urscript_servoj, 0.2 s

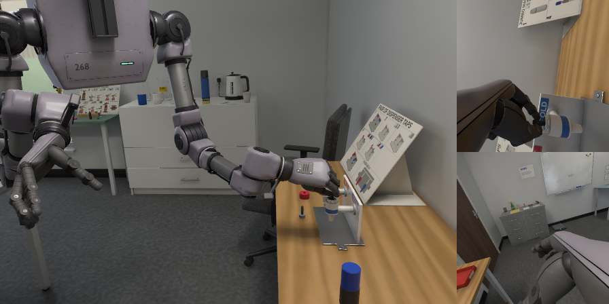R joints -8 5 143 163 82 -97, 455 -211 290, 68 29 -67, 38 -93 -2, 96, tips 15 -12 123, 26 105 124, 5 106 125, -16 106 122, -40 102 103. L joints 6 1 78 -72 -53 39, 521 416 133, 3 76 -64, -90 -26 -35, 0, tips 15 -36 125, 21 -58 126, 5 -43 70, -11 -40 62, -27 -38 57. Torso joints 557. Base. Camera 1054 -288 525, -78 55 -30, 58 81 -5
servoj([-0.1453, 0.0937, 2.4908, 2.8534, 1.4239, -1.6907]) # right
rq_move(0) # right
set_thumb([0.015, -0.012, 0.123]) # right
set_index([0.026, 0.105, 0.124]) # right
set_middle([0.005, 0.106, 0.125]) # right
set_ring([-0.016, 0.106, 0.122]) # right
set_little([-0.040, 0.102, 0.103]) # right
servoj([0.1004, 0.0178, 1.3527, -1.2511, -0.9264, 0.6838]) # left
rq_move(255) # left
set_thumb([0.015, -0.036, 0.125]) # left
set_index([0.021, -0.058, 0.126]) # left
set_middle([0.005, -0.043, 0.070]) # left
set_ring([-0.011, -0.040, 0.062]) # left
set_little([-0.027, -0.038, 0.057]) # left
set_torso([0.557])
set_base([0.000, 0.000, 0.0000])

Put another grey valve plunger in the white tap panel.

rq_move(238) # left
set_thumb([0.015, -0.029, 0.125]) # left
set_index([0.021, -0.064, 0.126]) # left
set_middle([0.005, -0.043, 0.071]) # left
set_ring([-0.011, -0.040, 0.063]) # left
